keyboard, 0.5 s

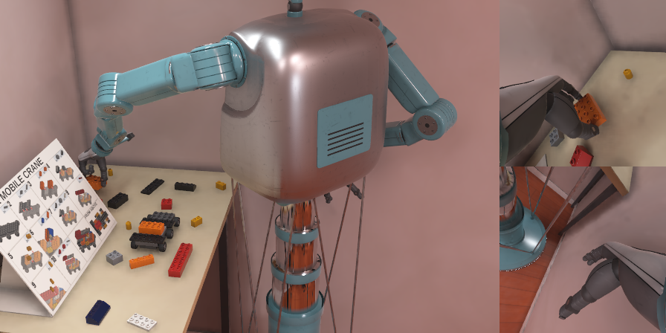R 292 994 1749, 41 91 -4, -78 38 50, 96, tips 15 -12 123, 21 106 124, 4 106 125. L -502 940 1774, -1 100 1, 91 1 -42, 37, tips 15 -11 125, 15 -84 125, 6 -44 66. Base. Camera 982, 0 45 89, 100 1 0

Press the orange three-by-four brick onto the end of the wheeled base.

L> d49 r16 s43 q41 x15 middle 0 0 -2
